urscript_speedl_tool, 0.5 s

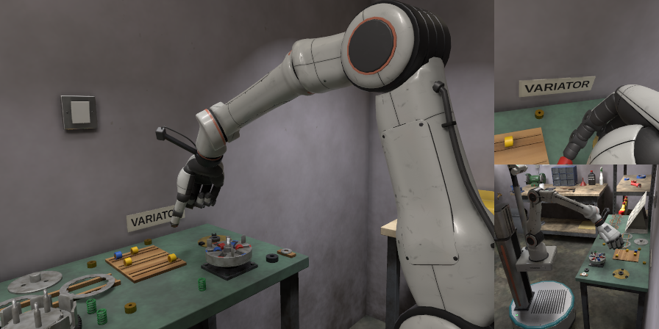R -182 256 886, -34 94 -4, -8 2 100, 0, tips 30 52 178, 31 84 176, 9 62 105, -14 56 94, -30 54 88. Camera 370, 0 14 99, 100 3 0

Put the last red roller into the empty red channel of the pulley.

speedl(in_tool([-0.058, -0.049, -0.054, 0.27, -0.11, -0.75]), a=5)
rq_move(254)
set_thumb([0.000, 0.000, 0.000])
set_index([0.000, 0.000, 0.000])
set_middle([0.000, 0.000, 0.000])
set_ring([0.000, 0.000, 0.000])
set_little([0.000, 0.000, 0.000])
